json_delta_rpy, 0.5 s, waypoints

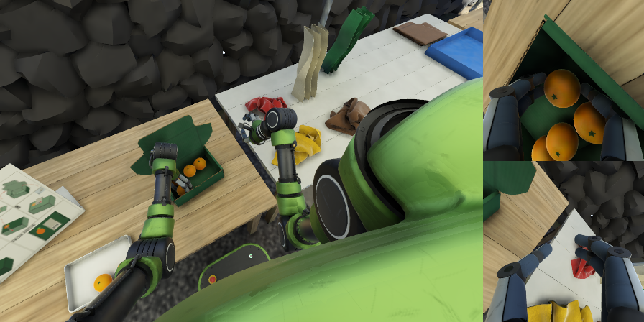R 556 -306 1020, 83 -3 -56, 43 -60 67, 34, tips 0 -26 146, 12 25 146, -12 25 147. L 506 42 835, -41 -13 -90, 64 67 -39, 51, tips 0 33 145, 12 -34 147, -12 -35 147. Base. Head -29 60. Camera 92 -33 1669, 43 -24 -87, -48 -88 0

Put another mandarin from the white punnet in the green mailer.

{"right": {"position": {"x": 0.0, "y": -0.1, "z": 0.1}, "thumb": {"thumb_x": 0.0, "thumb_y": -0.3, "thumb_z": 0.1}, "index": {"index_x": 0.0, "index_y": 0.3, "index_z": 0.5}, "middle": {"middle_x": 0.0, "middle_y": -0.1, "middle_z": 0.1}}, "left": {"position": {"x": -0.1, "y": -0.1, "z": 0.4}, "rotation": {"roll": 0.0, "pitch": -0.1, "yaw": 0.0}, "grip": 0.45, "thumb": {"thumb_x": 0.0, "thumb_y": 2.6, "thumb_z": 0.0}, "index": {"index_x": 0.0, "index_y": -3.8, "index_z": 0.0}, "middle": {"middle_x": 0.0, "middle_y": -1.7, "middle_z": -1.0}}, "base": {"forward": 0.0, "left": -0.1, "turn_left": 0.0}}
